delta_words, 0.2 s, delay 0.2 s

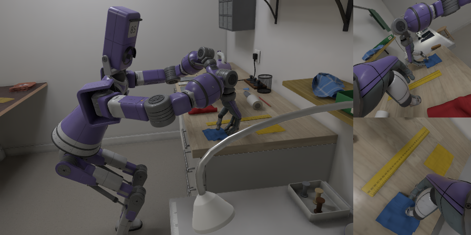R 155 475 925, -51 85 -11, 84 52 17, 18, tips 15 31 124, 22 65 126, 3 64 126, -14 67 122. L 161 385 1142, 7 97 -23, -27 24 93, 42, tips 15 -18 124, 21 -75 125, 4 -75 125, -12 -76 121. Base. Camera 1368, -3 40 91, 100 8 0

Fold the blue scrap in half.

R right 11 away 2 tipaway 3 tipright 16 open 30t500485499i499516499m502513499r501510499 L right 0 open 1t500500500i500499500 B500500500
